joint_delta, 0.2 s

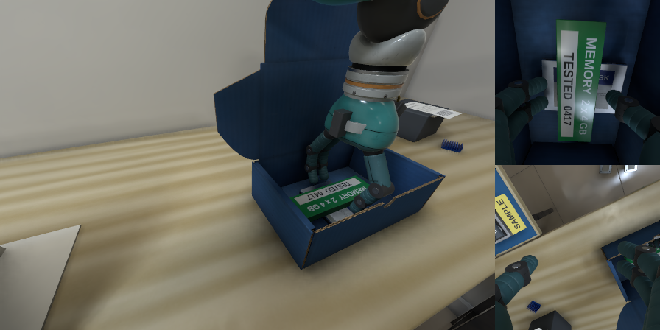R joints 82 100 -69 126 103 -82 -44, 349 -348 998, 0 1 -100, 1 100 1, 88, tips 0 -53 146, 12 52 147, -12 52 147. L joints 104 4 -98 61 102 -68 99, 434 -144 838, 0 0 -100, -91 -41 0, 63, tips 0 40 145, 12 -40 146, -12 -40 146. Torso joints 476. Base. Head 0 34. Camera 196 0 1047, 82 0 -57, 0 -100 0

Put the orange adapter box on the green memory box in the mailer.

R500500500500500500500501t500500500i500500500m500500500 L528522524526511473508500t500501500i500500500m500500500 B500500500 E501500
